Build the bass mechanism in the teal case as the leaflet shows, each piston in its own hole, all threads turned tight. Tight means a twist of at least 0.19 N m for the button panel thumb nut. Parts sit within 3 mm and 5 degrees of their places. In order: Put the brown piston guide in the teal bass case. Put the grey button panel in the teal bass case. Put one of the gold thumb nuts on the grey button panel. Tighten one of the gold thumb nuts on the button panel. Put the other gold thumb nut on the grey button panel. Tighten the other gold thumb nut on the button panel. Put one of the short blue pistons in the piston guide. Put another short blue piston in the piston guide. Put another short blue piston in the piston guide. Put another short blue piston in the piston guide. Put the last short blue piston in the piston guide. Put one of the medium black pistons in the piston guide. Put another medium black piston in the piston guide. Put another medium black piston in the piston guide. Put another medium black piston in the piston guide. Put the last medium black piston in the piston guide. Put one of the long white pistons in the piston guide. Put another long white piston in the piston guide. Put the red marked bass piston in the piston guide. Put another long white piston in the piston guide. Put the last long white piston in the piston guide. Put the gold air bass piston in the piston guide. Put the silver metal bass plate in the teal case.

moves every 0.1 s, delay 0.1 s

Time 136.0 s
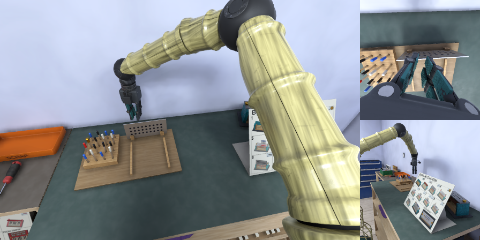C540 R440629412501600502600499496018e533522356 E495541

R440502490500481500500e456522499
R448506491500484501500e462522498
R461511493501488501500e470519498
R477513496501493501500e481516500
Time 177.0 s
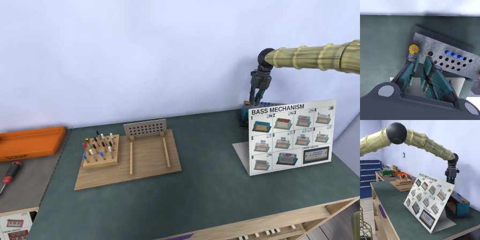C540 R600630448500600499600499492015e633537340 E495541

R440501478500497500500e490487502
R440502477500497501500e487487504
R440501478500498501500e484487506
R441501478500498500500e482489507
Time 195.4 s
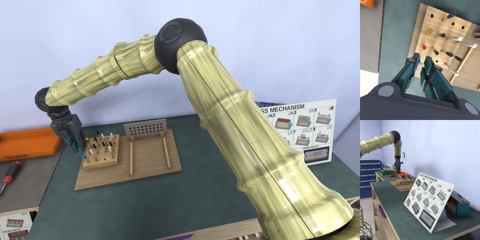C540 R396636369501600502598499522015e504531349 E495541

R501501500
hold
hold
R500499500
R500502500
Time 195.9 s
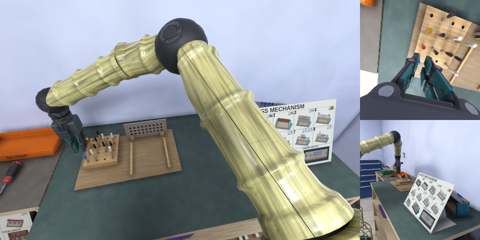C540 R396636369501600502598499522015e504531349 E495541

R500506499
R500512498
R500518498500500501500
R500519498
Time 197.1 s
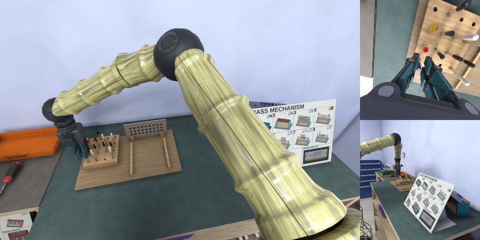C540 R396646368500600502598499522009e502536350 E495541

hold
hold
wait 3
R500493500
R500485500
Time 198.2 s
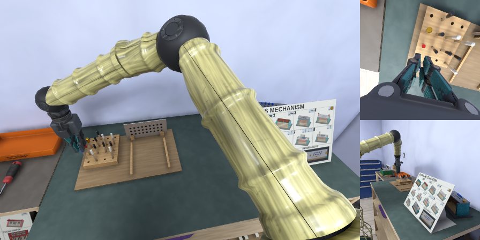C540 R397629368500600502598499522009e506527348 E495541

R514453505500501500500e520475497
R524460508e527476499
R535472513499502500500e535480503
R544483516e541484506
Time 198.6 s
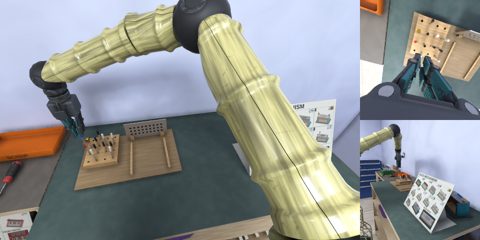C540 R407612372500600503598500520009e518516348 E495541

R550493518500502499500e544489508
R551499518500502499500e544492507
R551501518500502500500e544493506
R552501518500502499500e544494504
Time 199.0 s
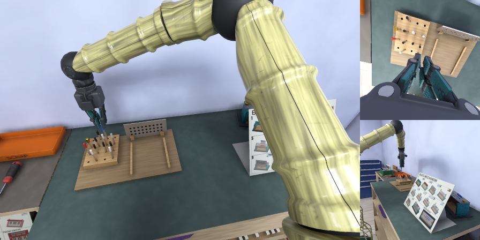C540 R429611380500600503598500518009e538512351 E495541

R552500518499502499500e543496503
R551501518499502500500e543497502
R551501519500502500500e543497500
R551501518500502499500e542499499
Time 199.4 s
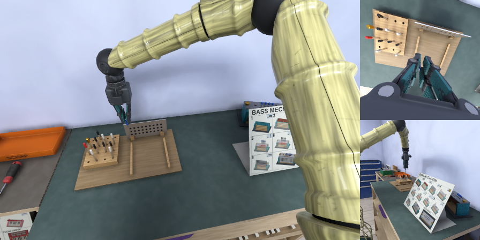C540 R451611388499600502599500515009e557510352 E495541

R552501517500503499500e542500498
R552500518e542500496
R552500518500502499500e540501495
R551500518500502499500e539502494
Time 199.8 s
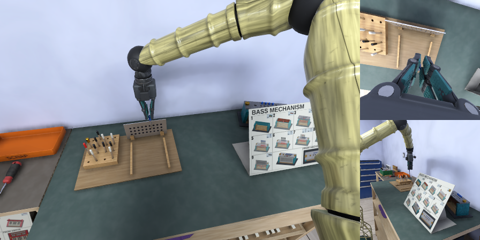C540 R474611397500600503599500511009e576510351 E495541

R551501517500502500500e539502493
R551501517500502500500e538504493
R552500518500502499500e537505492
R552501518500502499500e536506491
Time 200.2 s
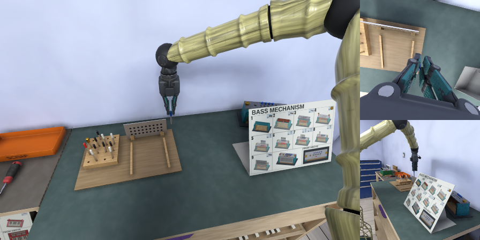C540 R494611404500600503600500509009e590511349 E495541

R551501518500502500500e535506490
R550501517500503500500e533506490
R550500517e531507490
R551500518500502499500e530508489
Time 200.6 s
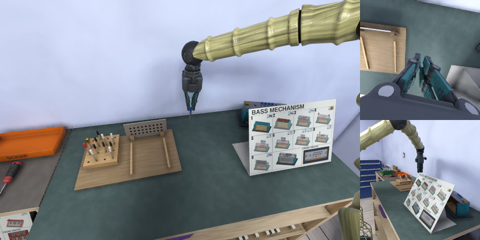C540 R519612413500600503600500505009e609515344 E495541

R551500518500502499500e529508489
R551500517500502500500e527508489
R552500518500502500500e526509489
R551500518500502499500e524509489
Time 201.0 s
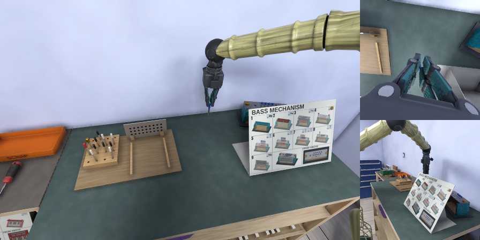C540 R539612420500600502600500502009e619518340 E495541

R550501517500502499500e522509490
R550501517500502499500e521510490
R551500517500502500500e520511491
R550500517501502500500e518510491
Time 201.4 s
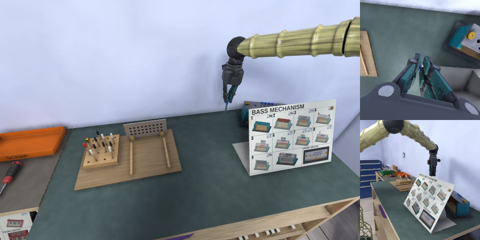C540 R565612430500600502600500499009e632524335 E495541

R551501518501503499500e515509493
R551501518e513510494
R550500517500502500500e512510495
R550500517500502500500e511511496
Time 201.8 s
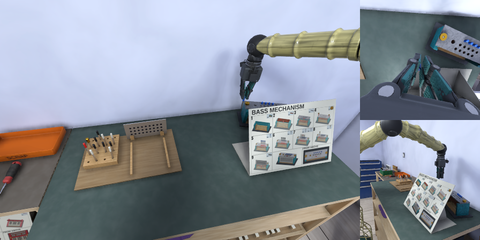C540 R585612437500600502600500496009e637527332 E495541

R550500517501502499500e508510499
R550500517501502499500e507510499
R549500518500502499500e504511501
R550500518500502500500e502512504
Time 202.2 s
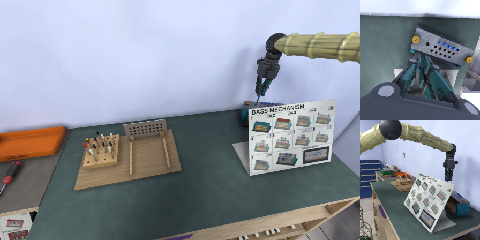C540 R610613446500600502600500492009e641534332 E495541

R550500518501502500500e501512504
R550500517501502499500e499512506
R545500515501502499500e497512509
R538500514500502499500e494512509
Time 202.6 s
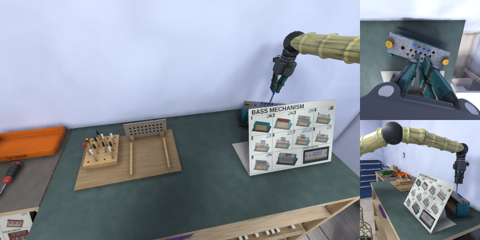C540 R629613453500600502599501490009e641538334 E495541

R527500510
R516499506501501499500
R506499502
hold
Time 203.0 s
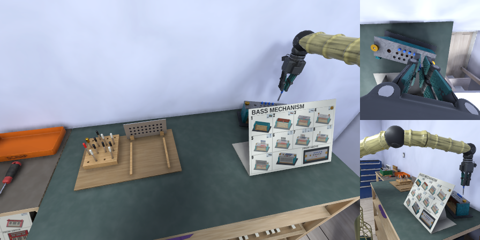C540 R641613457500600503599500488009e639542337 E495541

R499499500
hold
R499500500
R499503500499500500500
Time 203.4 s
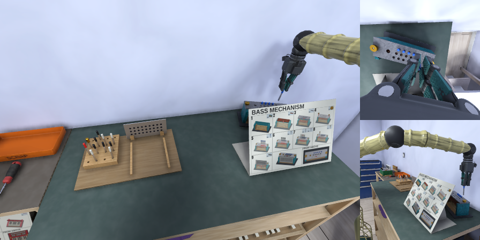C540 R641613458500600503599500488009e639542337 E495541

R499508500498500501500
R498516501497500501500
R499522501
R500525500499499500500
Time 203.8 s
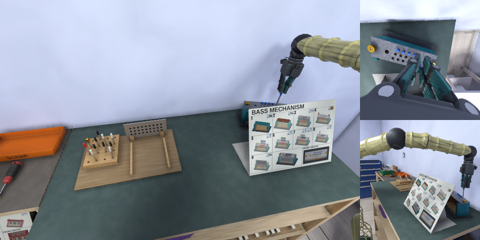C540 R641619458499600500599501488009e637545339 E495541

R500525500
R499525500500500500500
R499523500e501513504
R499517500e502511501
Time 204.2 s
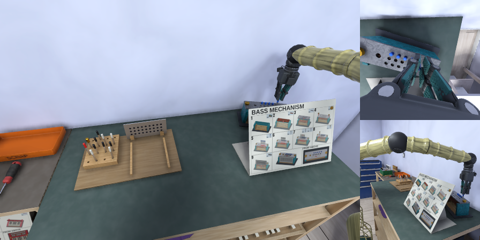C540 R641631458499600498599501488009e637551342 E495541

R499511499
R499505499
R499501499500500500506
hold
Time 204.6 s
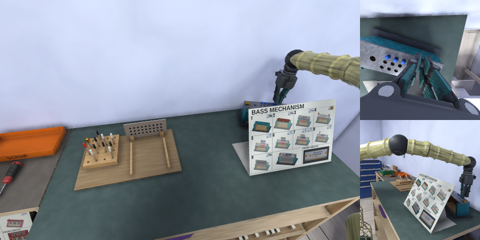C540 R641635458499600499599501488010e637553342 E495541

hold
hold
hold
hold
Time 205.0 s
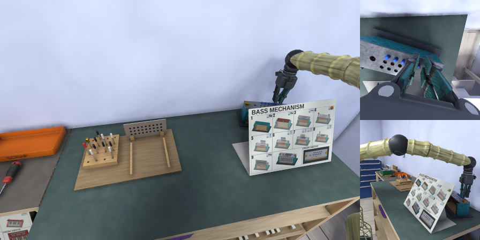C540 R641635458499600499599501488015e637553342 E495541

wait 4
R498498499
hold
hold
hold
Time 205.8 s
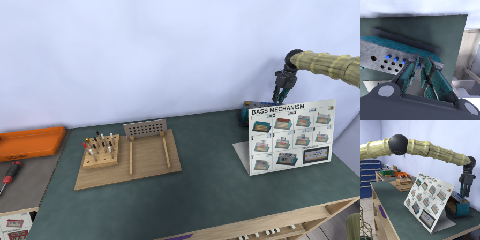C540 R640634458499600499599501488015e637552342 E495541

R495494499
R489489498
R476487495500499500500
R463488492
R450493489500498500500e502485494
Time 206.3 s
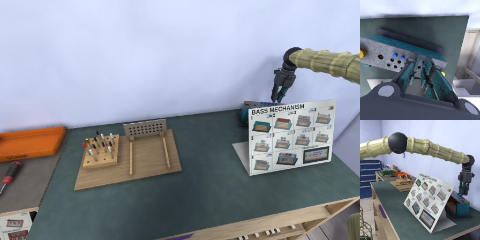C540 R633631457499600499599501489015e637547340 E495541

R441497488500497500500e499486496
R438500487500497500500e495486499
R437501487500498500500e492488502
R436501487500498500500e489489504
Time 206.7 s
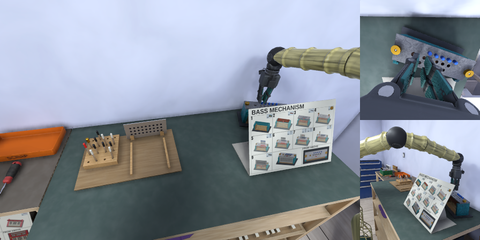C540 R608630451500600499600500493015e636541339 E495541

R437501487500497501500e486489507
R437501487500497501500e484489508
R437500487500498500500e481490510
R437501487500498500500e479491511
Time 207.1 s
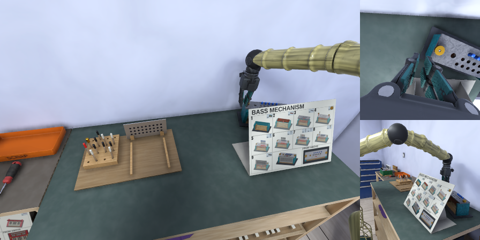C540 R581631445500600500600500496015e628536343 E495541

R437501487500497501500e477492512
R437501486500497501500e475493513
R437501486500498500500e472492513
R437501487500498500500e470493514
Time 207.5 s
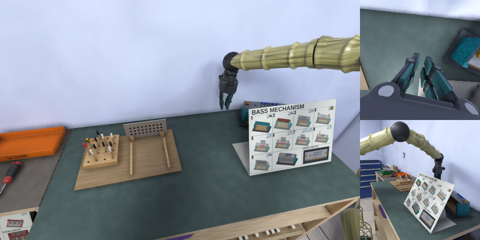C540 R553631439500600500600500500015e617532348 E495541

R437501487500497501500e469495514
R438502487500497501500e467495513
R438502487500497500500e463496514
R438501487e463497513
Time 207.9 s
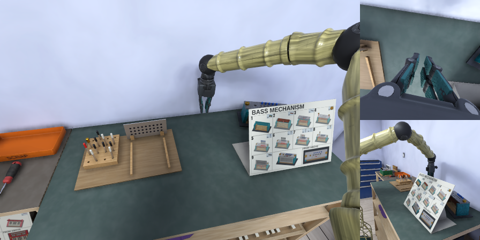C540 R526632432500600500600500504015e601530354 E495541

R437501487501498500500e461497512
R438501487501497500500e459498511
R438501486500497501500e458500511
R438501486500497501500e457501510
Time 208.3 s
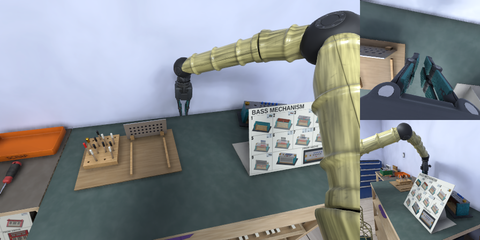C540 R502633427501600501600499507015e588529358 E495541

R438501487e455502509
R437501487501498500500e453503507
R438501487501497500500e453504505
R438502486500497500500e452507504
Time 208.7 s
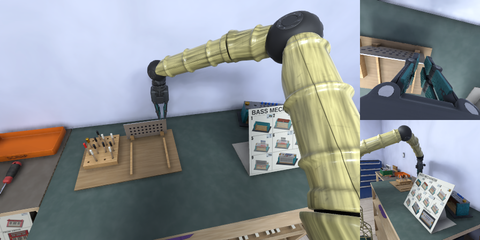C540 R471634420501600501599499512015e562530362 E495541

R438502487500497501500e451507502
R438502487501498501500e451507500
R438501486501498500500e451511499
R437501486501497500500e449513497
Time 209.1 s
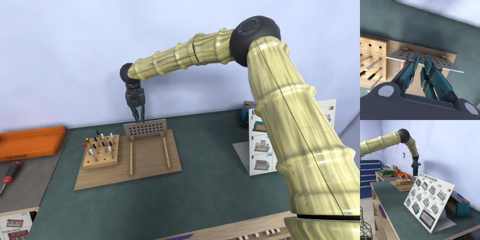C540 R444634414500600501599499515015e540534362 E495541

R438502487501497500500e448513494
R438501487500497501500e448513491
R440501486500498501500e449516490
R446501488501498500500e454516488
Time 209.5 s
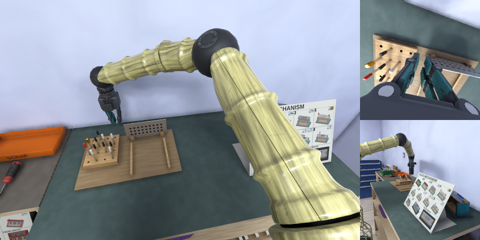C540 R417635408501600501598499520015e517541358 E495541

R454501490501498500500e460515488
R468501493
R482500496501499501500
R493500499
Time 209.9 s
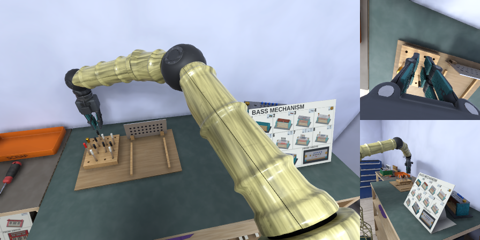C540 R399636403501600502598498522015e503546354 E495541

hold
R500500500
hold
hold
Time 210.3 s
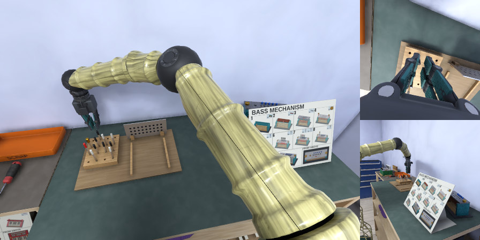C540 R398636403500600502597499522015e503546354 E495541

R500503501
R500507502
R500511501
R500513501
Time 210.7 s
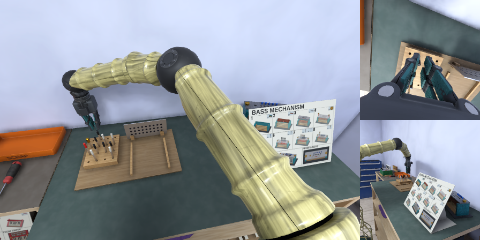C540 R398637404500600502598499522015e502547354 E495541

R499511501
R499508500
R500504500
hold
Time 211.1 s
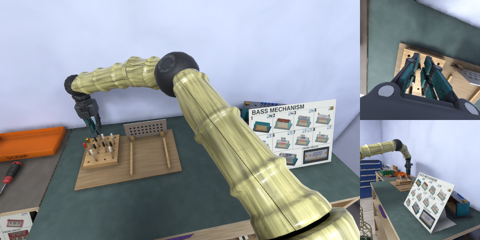C540 R398642404500600502597499522015e501550354 E495541

R501500500500500500493
hold
hold
hold
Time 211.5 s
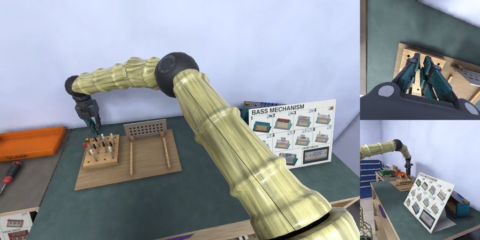C540 R398643404500600502597499522009e501550354 E495541

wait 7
R501500500
hold
hold
hold
R500494500
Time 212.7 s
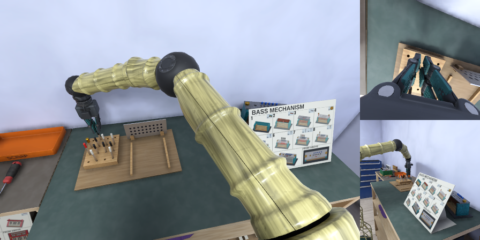C540 R398643404500600502597499522009e501550354 E495541

R500486500e502495500
R500473500e503490500
R500462500
R505454501
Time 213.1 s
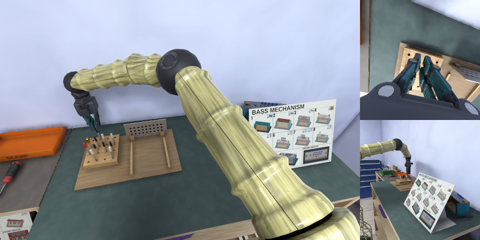C540 R398634404500600502598499522009e503544353 E495541

R511454502500501500500
R522461506e522476502
R533471508499502500500e532479506
R544483510499502499500e540481508
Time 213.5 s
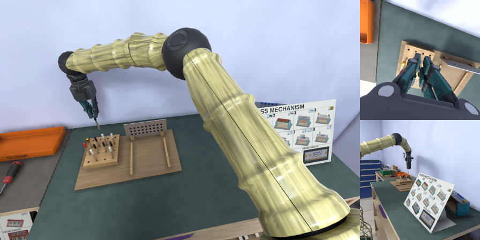C540 R405616406500600503598499521009e513533354 E495541

R551492512499502499500e545485509
R553498512499502500500e546487508
R553500512499503500500e546488506
R553499512e545490505
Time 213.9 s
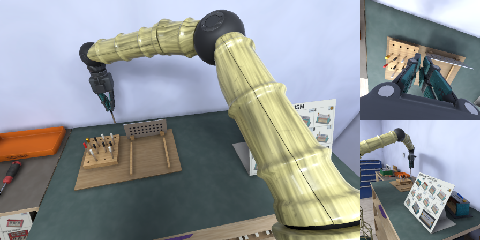C540 R424613410500600502598499518009e528527357 E495541

R553499512499502499500e544493504
R553499512500503499500e543493502
R552500512500503500500e542493500
R552499512499502500500e541495499
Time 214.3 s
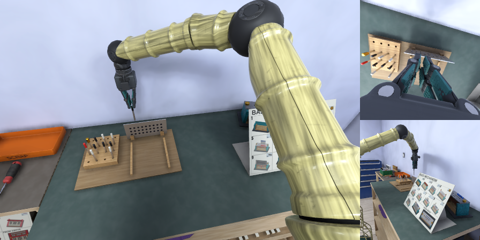C540 R450613417500600502599499514009e553523359 E495541

R553498511499502499500e541496498
R553499511499503499500e540497497
R552500512e539498496
R552500512500502500500e538499495
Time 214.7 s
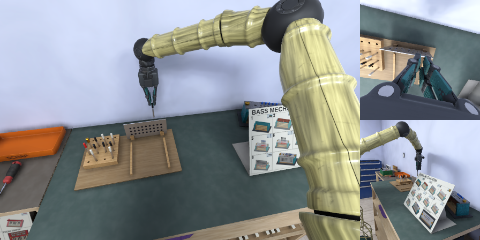C540 R473612422500600501599499510009e571521358 E495541

R553499511500503499500e538499494
R553499511499503499500e537501493
R552498512e535501492
R552499512500502500500e534502492
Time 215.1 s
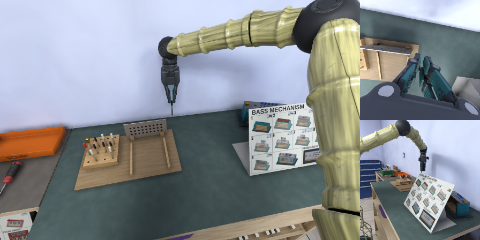C540 R497612428501600501600499507009e587521355 E495541

R553499512500503500500e534502491
R553500511e532503491
R552500511499502499500e530505491
R552499512500503499500e529504490
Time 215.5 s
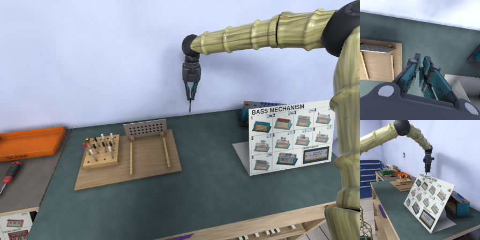C540 R517612433500600501600500504009e599522352 E495541

R552499511500503499500e528505490
R552498511500502499500e527506490
R552499511500502500500e525506490
R552499512500503500500e523505490
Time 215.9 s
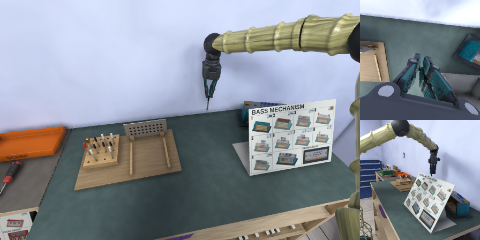C540 R543611439501600500600499500009e615526347 E495541

R553499511e522507491
R552499511500502499500e520508492
R552499511499503499500e518508492
R552499512e517508493
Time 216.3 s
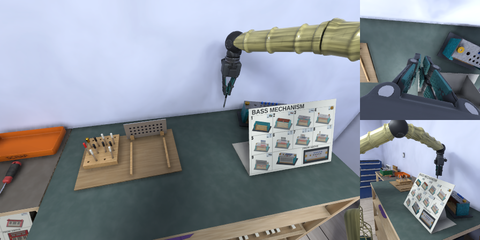C540 R566611445501600500600499496009e624529343 E495541

R551499511500502500500e516508493
R551499511500503500500e514509494
R551499511e512509495
R552499511500502499500e510508496
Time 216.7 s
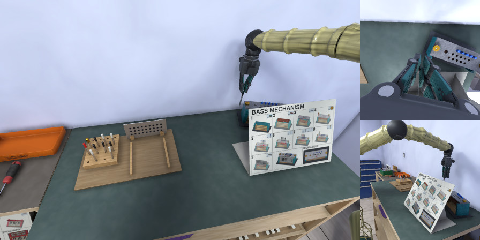C540 R590611450501600499600499492009e630533340 E495541

R550500511500503499500e508510498
R547499510
R541499509500502499500
R528499506
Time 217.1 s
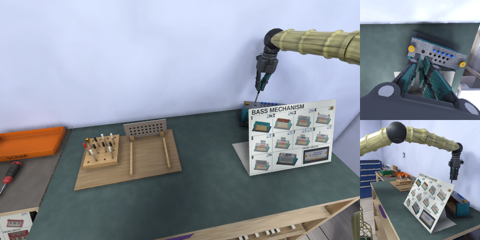C540 R609611455501600498599499489009e633536340 E495541

R516499504
R507498502
hold
hold
